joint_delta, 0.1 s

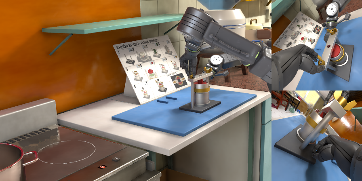R joints 82 43 -95 90 130 -41 -58, 530 -63 41, 0 30 -95, 17 94 29, 0, tips 13 34 104, 20 47 105, 5 46 105, -8 34 56, -18 33 50. L joints 131 40 -123 117 92 -43 41, 488 77 184, 0 0 -100, -80 60 1, 24, tips 18 -21 105, 19 -58 106, 5 -56 105, -8 -34 56, -18 -33 50. Torso joints 703. Base. Camera -406 1464 533, 64 -73 -24, -76 -65 -5

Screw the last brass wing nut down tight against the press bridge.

R495499499498499503496512t497487502i500500500m500500500r500500501l500500501 L434532561452635497201485t489497499i502504499m500500500r500500501l500500500 B500500500
